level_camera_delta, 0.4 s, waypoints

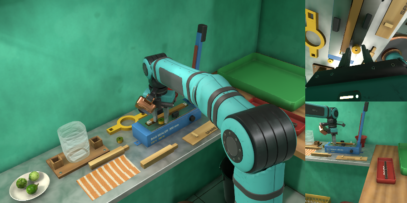R -19 727 1022, 1 100 0, 95 -1 -32, 33. Camera 1656, -4 53 84, 100 7 0

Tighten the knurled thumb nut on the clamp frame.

R500499500500581500484
